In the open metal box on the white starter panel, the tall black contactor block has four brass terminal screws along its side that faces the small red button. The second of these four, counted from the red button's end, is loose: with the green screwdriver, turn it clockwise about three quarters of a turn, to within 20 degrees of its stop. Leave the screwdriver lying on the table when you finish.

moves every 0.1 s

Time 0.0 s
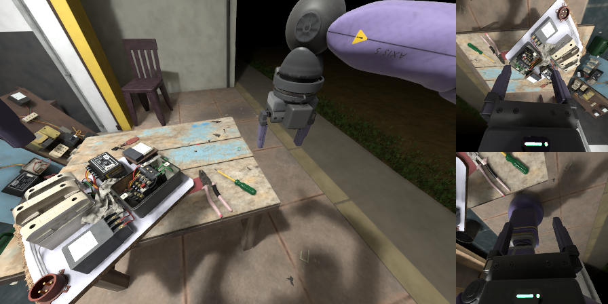C543 R527550310500600500600500508068e569511274 L438525280500600500400500492068e418494230

R501500499 L501499499
R501500499500507500500 L500502498501498499500
R500499499500518500500 L498506497503495498500
R500499498500530500500 L496509497505491497500
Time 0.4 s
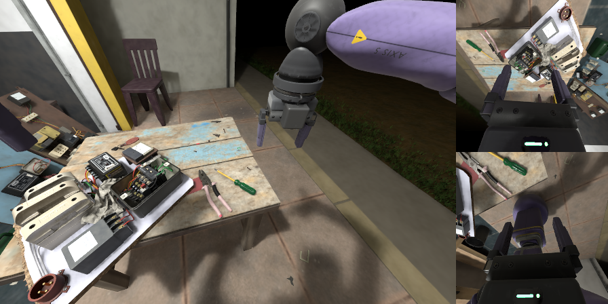C543 R527550310500600500599500489068e569511274 L438526279502600503401502487068e417495228

R500499498500540500500 L495512497507487495500
R501499499500546500500 L495515497508486494500
R501500499501547500500e497495499 L495516497508485493500
R500500499501547500500 L495517498508485493500
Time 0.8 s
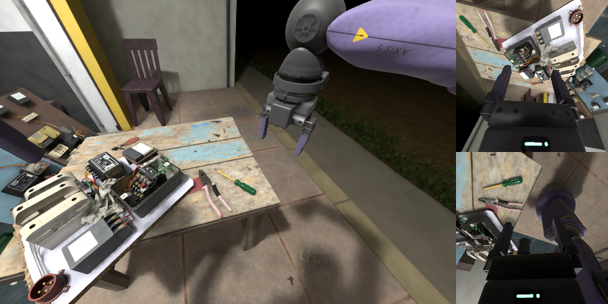C543 R527550310500600500576500435068e569509273 L436532279509599514406513469068e410503223

R500499499500547500500 L495517499508485493500
R500501500500537502500 L495517500508485492500
R499503502501521504497 L495518501508485491500
R498506504501513507500e503503500 L496518501507485491500
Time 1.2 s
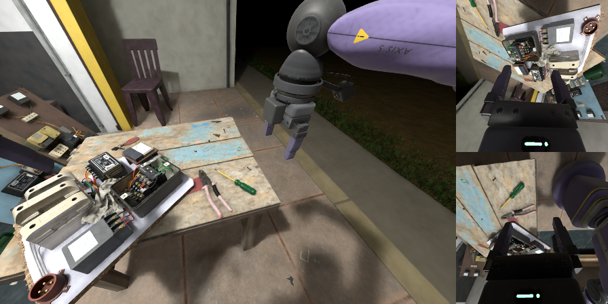C543 R526551311496600501530502405068e569508272 L433542280517594531420531449068e403518219

R498508505501512509492 L497518502507485492500
R497509506502513510500 L498518503507486491500
R496510507502514510494 L498519504507486490500
R496511507501514510500 L498519505507486490500e506553508
